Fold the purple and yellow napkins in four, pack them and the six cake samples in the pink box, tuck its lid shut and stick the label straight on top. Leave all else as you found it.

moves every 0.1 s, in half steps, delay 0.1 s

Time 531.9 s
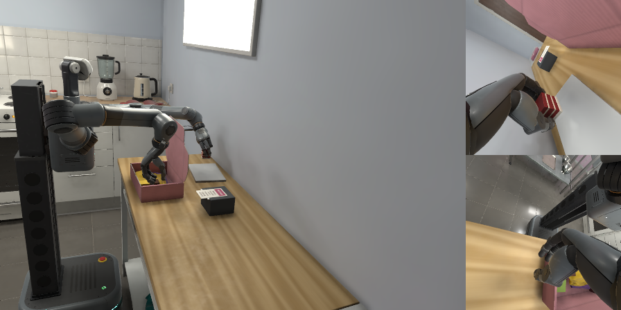C519 R439636551536593507407535508027t517525623i525568624m506568624r485569621e375567500 L478643670540591492475519595039t517483624i526428624m506427624r487459561e372605716

L432486574498496508500
L430482571497494509500
L426478566497494509500e433480540
L422474559498494511500e428472533
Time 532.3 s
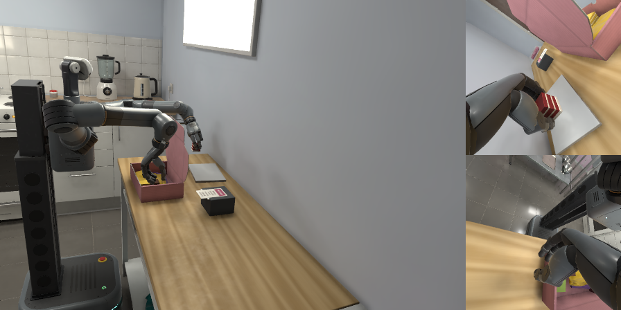C519 R439636551536593507407535508027t517525623i525568624m506568624r485569621e375567500 L463640686535593492470519593039t517483624i526428624m506427624r487459561e357603727

L418472550496494512500t500495499e425474528
L414472540495494511500e417474524
L408474532495494511500
L405476523495496511500
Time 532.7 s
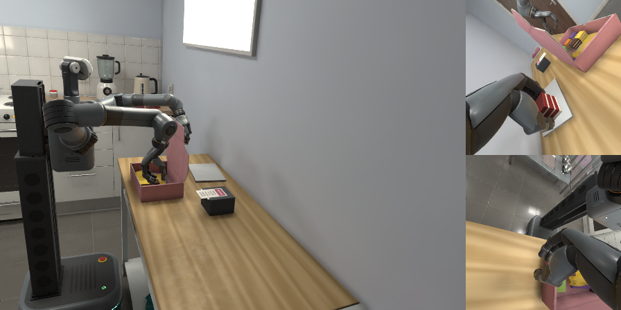C519 R439636551536593507407535508027t517525623i525568624m506568624r485569621e375567500 L444634696529595491464520591038t517482623i526428624m506427624r487459561e340597734

L401478510495498511500
L401480496494498509500
L407478476494498509500
L415476458496498508500
